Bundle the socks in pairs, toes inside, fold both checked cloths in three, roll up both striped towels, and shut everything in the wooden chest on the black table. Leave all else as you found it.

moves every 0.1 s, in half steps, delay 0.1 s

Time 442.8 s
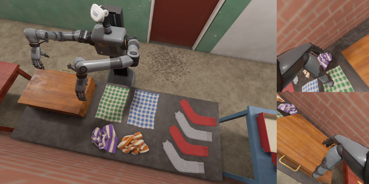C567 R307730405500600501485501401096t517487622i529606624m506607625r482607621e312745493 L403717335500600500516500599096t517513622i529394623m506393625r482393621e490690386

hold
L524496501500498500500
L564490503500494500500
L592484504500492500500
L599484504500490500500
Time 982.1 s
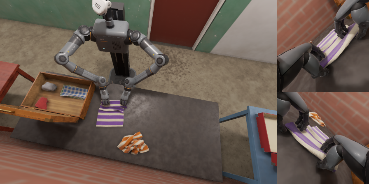C567 R427806347505597475517474405042t516518623i526576625m506576625r485576621e350714402 L466805347492597475529526592040t517481624i526424625m506424625r485424621e547713401

R499506494493500499500t501505500m500495500r500496500 L499508494493500502500t500495500m500505500r500504500
R499508492491502498500t501506500i499494500m500495500r500496500 L499508492490500503500i500505500m500505500r500504500
R499508492491502498500t500505500i499494500m500495500r500496500 L499508492490500503500t501496500i500505500m500505500r500504500
R501506493488500498500t500504500i499494500m500495500r500496500 L499508494490500503500t500497500i500505500m500505500r500504500
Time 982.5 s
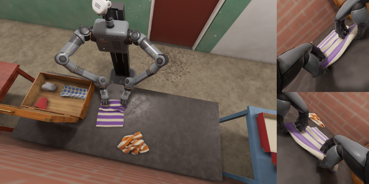C567 R427806346506595470517470406030t517524624i526569625m506570625r485572621e350716402 L466805346491595471529530591030t516476623i526430625m506430625r485428621e548715402

R501506493487500497500t500504500i499494500m500495500r500496500 L499508494489500504500t500497500i500505500m500505500r500504500
R501506493487500497500t500504500i499494500m500495500r500496500 L499508492486500504500t500497500i500505500m500505500r500504500
R499506492484500498500t500503500i499494500m500495500r500496500 L499508492483500505500t500497500i500505500m500505500r500504500
R499506492486500499500t500504500i499493500m500494500r500496500 L499508492486500504500i500505500m500505500r500504500
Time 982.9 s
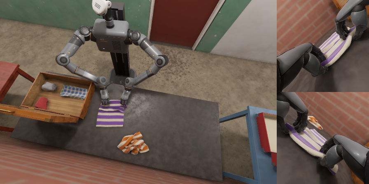C567 R428807345507592462517461409018t517529624i525562625m506564625r486567621e350720403 L465805344488592463528539588019t517472623i525436625m506436625r486433621e548718403

R501504493488500498500t500503500i499493499m500494499r500496500 L501506493489500504500t500498501i500505500m500506500r500504500
R499504489t500504500i499492499m500494499r500496500 L497506490t500498501i500505500m500506500r500504500
R497504485t500504500i499493499m500494499r500496500e505500497 L496506489t500497501i499505500m500506500r500504500
Rt500505500i499493499m500495500r500496500e507496495 L497506490t500496500i499506500m500506499r500504500
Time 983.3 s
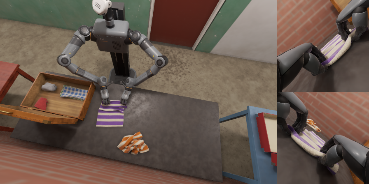C567 R428807344508589456517455412009t517532624i524556625m506558625r486562621e351722403 L465805344486589457527545585010t517468624i525441625m506442625r486438621e548720403

R496504492t500500499i499492499m500494500r500496500 Lt500495500i499506500m500507499r500504500
Rt500500499i500497499m500494499r500496500 Lt500494499i499507499m500507499r500504500
Rm500492499r500496500 Lt500499499i499508498r500504500
Rm500493499r500496500 Lt500496499i500505499m500503499r501506500
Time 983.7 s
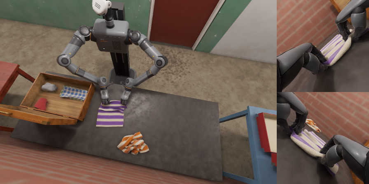C567 R428806344509589455516455412008t517529624i524552625m506555626r487557621e351721403 L465805343486589457527545585005t517467624i524445626m506446626r487443621e548720403

Ri500499499m500495499r500495500 Lt502481494i499512495m500507496r501509500
Rt501518495i499487495m500494496r501492500 Lt504466486i498520491m500510494
Rt503533487i498479490m500490493 Lt506457477i498525486m500514492
Rt506544479i498473486m500486492
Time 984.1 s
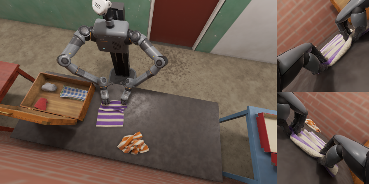C567 R428806343509589455516455412006t517529624i524550625m506552626r487550621e351721403 L465805343486589457527545585002t517465624i524447625m506447626r487451621e547720403

Li498526487
hold
Rt506543479m500485492 Lt506459478m500515492
Li498527486
Rt506543478
R497504500m500484491 L502506501i498528486m500516492
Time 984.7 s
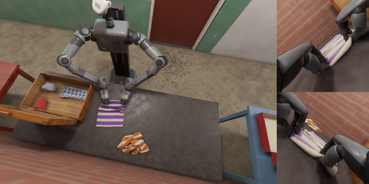C567 R428806344509589456516455412004t517531624i524551625m506553626r487549621e351721403 L465805343486589457527545585001t517464623i524447626m506447626r487452621e548720403

R500498523 L504500524e505494504
R504494547 L507496546e513490510
R505492555 L506492556t507458477
R505492552 L507494552i498528486m500516491
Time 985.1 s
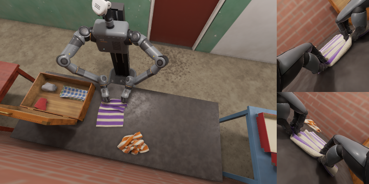C567 R429805351508589456516455412004t517531624i524551625m506553626r487548621e349721404 L466804351486589457527545585000t517464624i524447626m506447626r487452621e550719405

R504494537 L505496535
R502494520503500500500e500496500 L504496521503500500500
R498490506514500498500e496476499 L501490506512500497500
R492482497522500497500e489460501 L499482494524500496500
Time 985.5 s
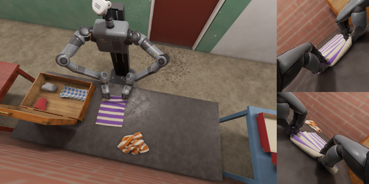C567 R429804356509591460516459410004t517531624i524551625m506553626r487548621e348720405 L466803356487591461528542587000t517464624i524447626m506447626r487452621e552717407

R492478491528500497500 L496478489529500495500m500516491
R491480485530500498500 L497480485531500496500
R491482483531500496500 L497480478531500496500
R491482480531498496500 L496482473529498495500
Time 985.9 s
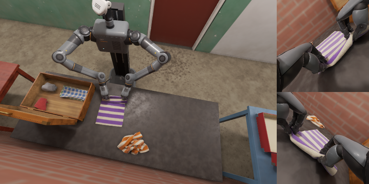C567 R428800354511597480515478403004t517531624i524550625m506552625r487548621e345710405 L466799353489598482529521594000t516464624i524447626m506448626r487452621e551709406

R489484478531498496500e504446498 L495484471529498495500e476448476
R489486476530500498500 L496486469529500495500
R487488472530500498500 L495486465529500495500
R488492470530500498500 L496490463529500495500
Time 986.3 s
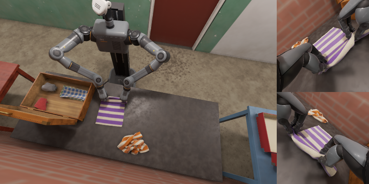C567 R426797350514599502515500401004t517531624i524550625m506552625r487548621e347699404 L464795347492600504529499596000t516464624i524448626m506448626r487452621e545698400

R488496470530500498500 L497494462529500495500t507457476
R491498470531500496500m500485492 L500496459529500495500
R492500468530500498500 L501498460531498494500e442468470
R491502467531500499500e564460477 L501500460531498494500e437476470
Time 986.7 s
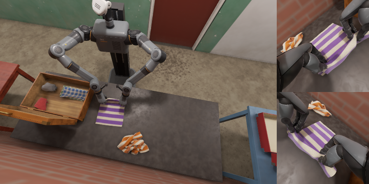C567 R425796344517596524515521403003t517531624i524550625m506552625r487547621e357689400 L463794340494596526528477593000t516465624i524448625m506449626r487452621e534689393

R491504467530500501500e549492480 L500506464531500494500
R492508471530500498500e524528483 L500508464528500494500i498528486
R491512475530498498500 L499512469529500495500
R493516479531498496500 L500516474531500494500
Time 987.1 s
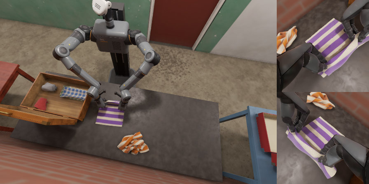C567 R424797338519588543516541410003t516531624i524550625m506552625r487547621e363693397 L462795333496589546527457586000t516465624i524449625m506449625r487452621e523691387

R492518484532498498500 L502518478531502494500t507455476i498527486m500515492
R494520488531498499500 L504520482531502494500
R495520491530500498500 L504522488532500495500
R495522493530500498500 L503522492529500495500
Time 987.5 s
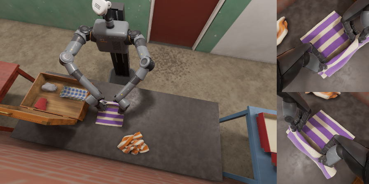C567 R424800336521576562517559421003t516531624i524549625m506551625r487547621e368706394 L462799330498576565526438574000t516465624i524449625m506449626r487452621e514704383

R494516498520498498500 L504514498518500497500
hold
R495500503502500501500
hold
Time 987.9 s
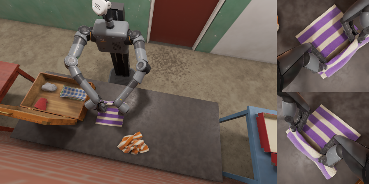C567 R424801335522570568518565427003t516531624i524549625m506551625r487547621e372712393 L462800330499571571526432568000t516465624i524449625m506450626r487452621e510708382

R496502502
hold
R496502499 L505504497
R497502495 L503504492
